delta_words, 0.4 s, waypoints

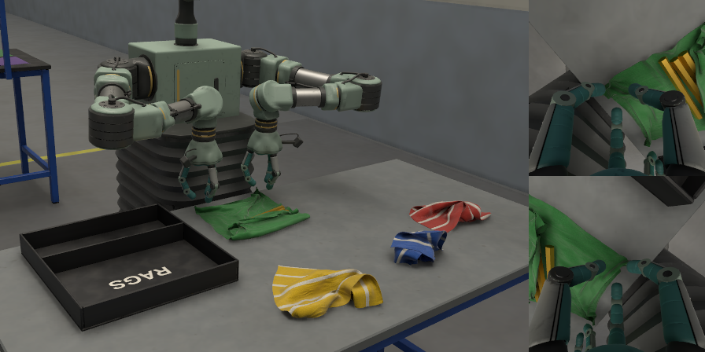R -135 595 1488, -1 100 1, -59 -2 80, 35, tips 0 -27 146, 22 12 146, -22 13 146. L 20 599 1609, -1 100 3, 59 3 -81, 39, tips 0 27 147, 24 -14 147, -24 -14 146. Base. Camera 655, 1 34 94, 100 -4 0

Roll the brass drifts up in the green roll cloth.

R left 10 down 4 away 11 tipaway 1 tipleft 1 open 3t500499501i501501501m499500501 L left 8 down 5 away 13 tipaway 2 tipleft 1 close 1t500500500i500500500m500500500 B500500500
